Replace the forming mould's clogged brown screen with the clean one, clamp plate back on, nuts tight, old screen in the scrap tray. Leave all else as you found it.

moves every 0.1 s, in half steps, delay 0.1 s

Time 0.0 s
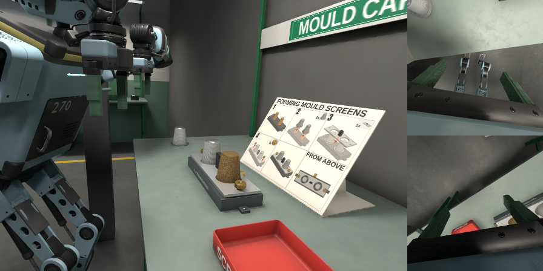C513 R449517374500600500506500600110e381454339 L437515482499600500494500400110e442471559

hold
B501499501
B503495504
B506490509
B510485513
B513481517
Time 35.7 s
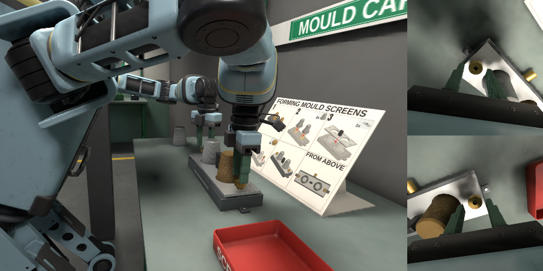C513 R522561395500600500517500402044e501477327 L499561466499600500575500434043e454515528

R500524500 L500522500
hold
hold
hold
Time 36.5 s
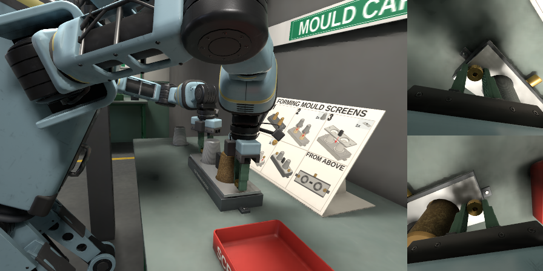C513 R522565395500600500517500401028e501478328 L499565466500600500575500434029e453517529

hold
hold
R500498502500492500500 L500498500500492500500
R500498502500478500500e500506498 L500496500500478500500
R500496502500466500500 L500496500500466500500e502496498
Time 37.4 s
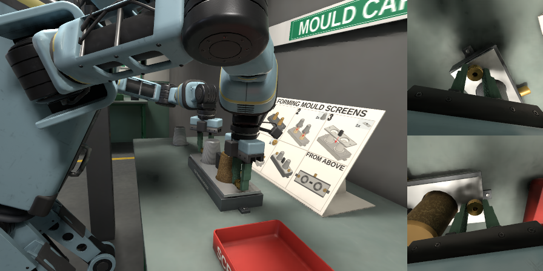C513 R522565395500600500547500412029e501479327 L499564466500600500592500461029e454517528

R500496502500482500500 L500500500500484500500
hold
L500500500
hold
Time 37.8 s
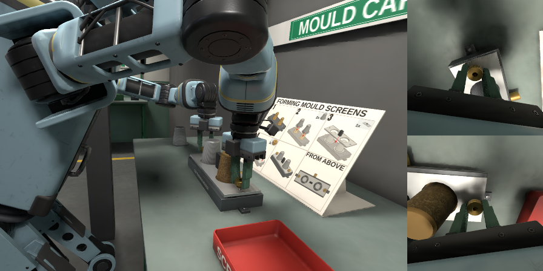C513 R522564395500600500557500418029e501478327 L499564466500600501596500472029e454518528

R500494502 L500492500
R500484502 L500474500
R500476502 L496464501498504500500
R498472502 L487472504500512500500
R494476497500502500500 L479484507500520500500
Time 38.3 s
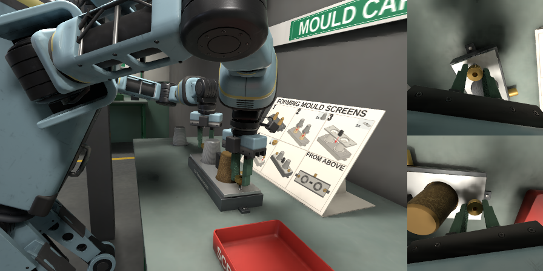C513 R522561395500600500557500418029e500476327 L498559467500600500595500470029e454515529

R490482488500504500500 L470492507500528500500
R485488479500508500500 L466498509500534500500
R476494472500512500500e483506467 L464500508500536500500e484494522
R470500463500514502500 L464500508500536500500e484492522
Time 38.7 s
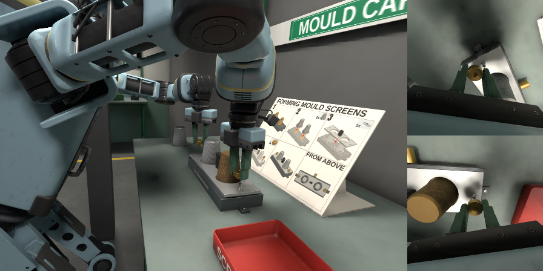C513 R519557392500600500554500416029e497476322 L492557468500600500586500449029e450514533

R465500456500516502500 L466498509500534500500
R461500453500518500500 L466500511502534502500
R459502453500520500500 L464502510502536502500
R463508455498520500500 L466502509500536500500
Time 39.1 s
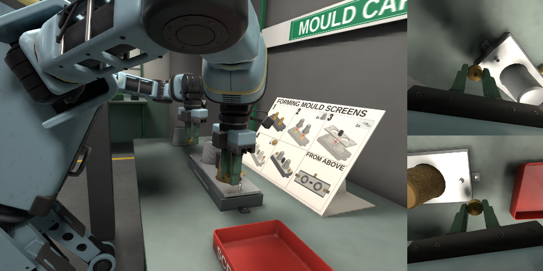C513 R510557381500600500540500409029e490478311 L483557471500600500567500426029e447514538

R468514460498520500500 L470502507500534500500
R473520467500516502500 L472506508500534502500
R478526474500508502500 L474508508500536502500
R483534481 L476508508500534500500
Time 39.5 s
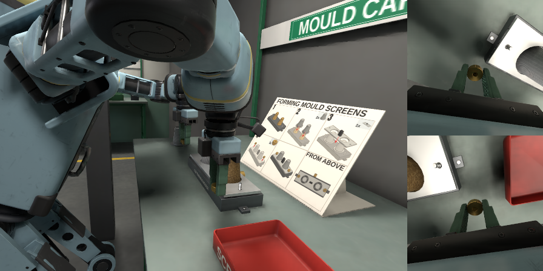C513 R504562374500600500530500405029e485482304 L477559472500600500545500411029e443515541

R490542488 L479510507500530500500
R495548493e506522501 L477520506500524500500
R500548498 L477538506500512500500
R500542500 L479556505
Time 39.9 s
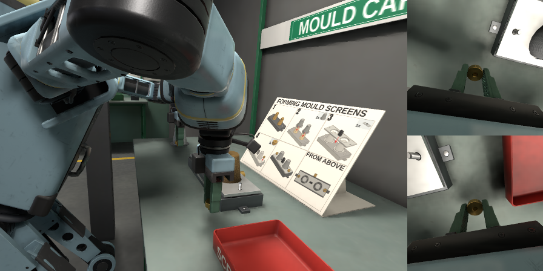C513 R503571372499600500530500405029e486486304 L472563473500600500529500404029e440517543

R500528500 L489568504e483528503
R500520500 L496566501e490522498
R500516500 L500546500e494520497
R500512500 L500524500e496514497
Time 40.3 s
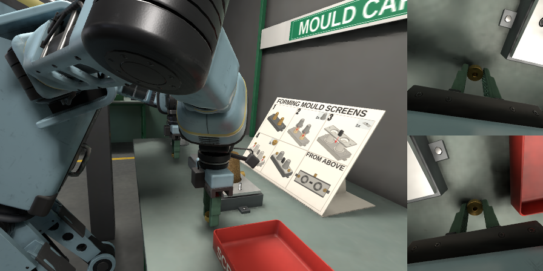C513 R503577372500600500530500405029e488487305 L470576474500600500529500404029e437522544

L500510500
hold
hold
L500500500
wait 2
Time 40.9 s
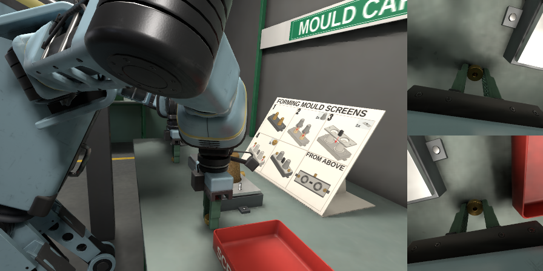C513 R503577372500600500530500405029e488488305 L470577474500600500529500404029e437523544

hold
R500502500500500498515 L500500500500500500514
hold
hold
hold
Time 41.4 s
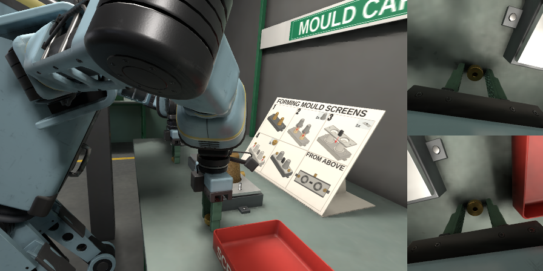C513 R503577372500600500530500405044e488488305 L470577474500600500529500404043e437523544

R500496500 L500494500
R500486500 L500472500
R500472500 L500444500
R500456500 L500416500
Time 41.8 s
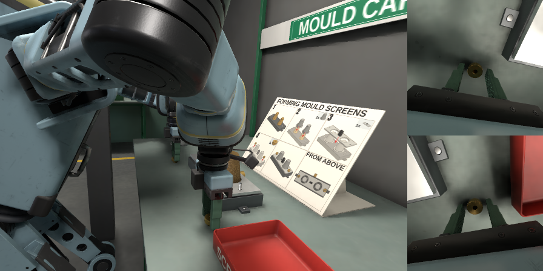C513 R503573372501600500530500405044e487487304 L470569474500600500529500404043e438520544

R502444498 L500398500
R507440493 L498394498e520432501
R514440486 L503404494e523418498
R526446480500500502500 L515428482e529436485
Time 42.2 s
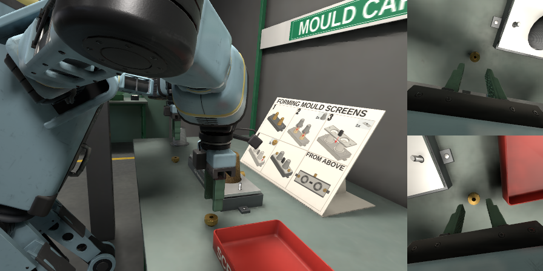C513 R504561371501600500530500405044e482483301 L470549474500600500529500404043e442506544

R533452473 L530452464e540464466
R537452470 L552474444
R540454468 L567492426
R542452466 L573498417
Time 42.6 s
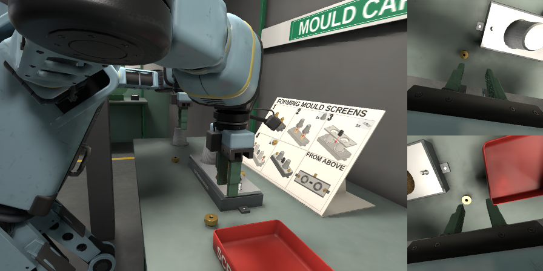C513 R513550364500600500530500405044e478482297 L483542460500600500529500404043e453501533

R540454468 L575498417
R533458471 L575500417
R529464474 L577500415
R521474481e496504497 L575502417e538486405
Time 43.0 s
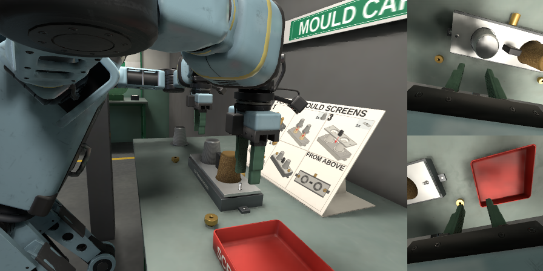C513 R520541358500600500530500405044e475481296 L499542442499600500529500404043e465500513

R514484488 L569504424
R507494493 L554506442
L537508462
R500500502 L517508483
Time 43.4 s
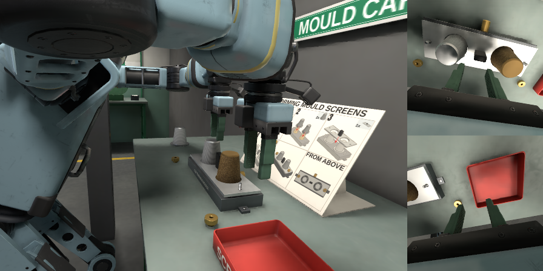C513 R522539356500600500530500405044e475482295 L509543431500600500529500404043e470498497

hold
hold
hold
L504516501
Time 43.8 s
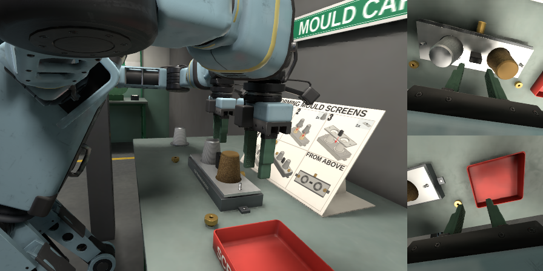C513 R522539357500600500530500405044e475482295 L509544430500600500529500404043e470498496

L506532501
L506546501
L506554499500498500500
L502560500
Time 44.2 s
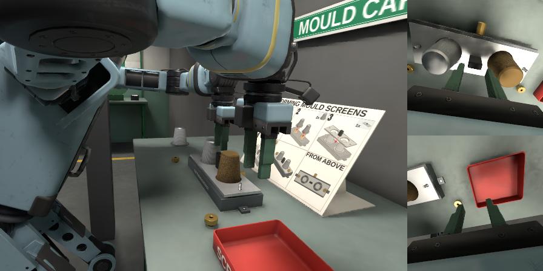C513 R522539357500600500530500405044e475482295 L510553431500600500530500405043e470504496

L500556500e498522500
L500546500
L502534500
L500520500
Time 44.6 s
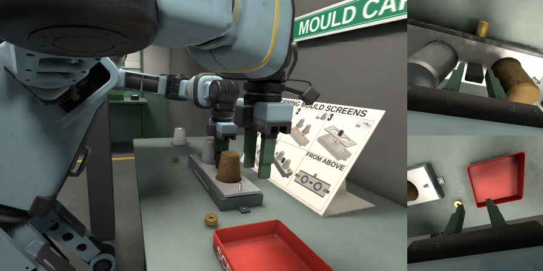C513 R522539357500600500530500405044e475482295 L511564431500600500530500405043e469508496

hold
hold
L500500500500500500460
L500500500500500500460
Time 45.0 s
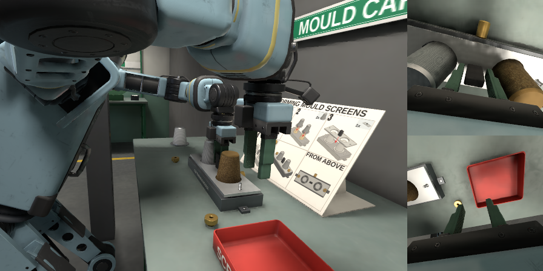C513 R522539357500600500530500405044e475482295 L510564431500600500530500405035e469509496

L500500500500500500465
hold
L500496500
L500482500
L500462500
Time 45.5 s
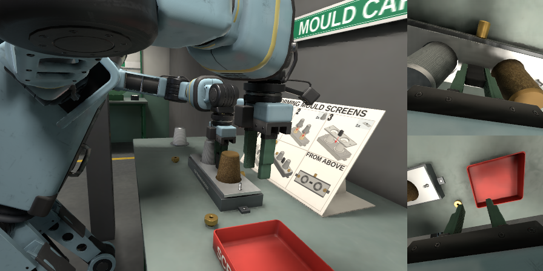C513 R522540357500600500530500405044e475482295 L511562431500600500530500405032e469508496

L500442498
L498430500
L498416498
L496410497
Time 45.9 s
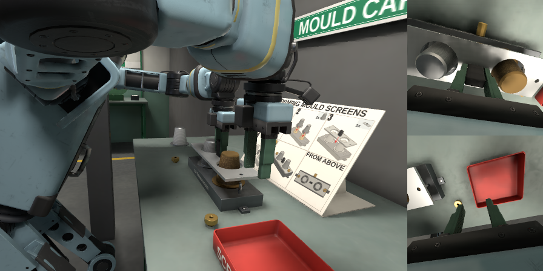C513 R522539357500600500530500405044e475482295 L510549431500600500530500405032e470501496

L485424495e502458498
L465444490e499468506
L438466480e499480508
L417482472e496472513
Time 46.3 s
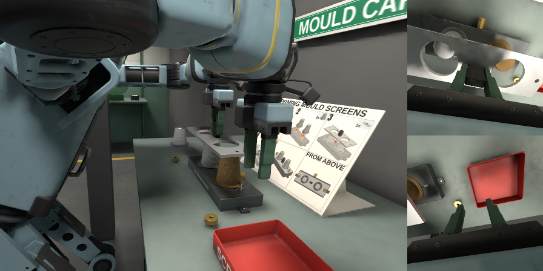C513 R522539357500600500530500405044e475482295 L503536428500600500531500405032e470495496

L406498468e496476510
L404508468e500496498
L419530474e503516496
L438548480e503526494
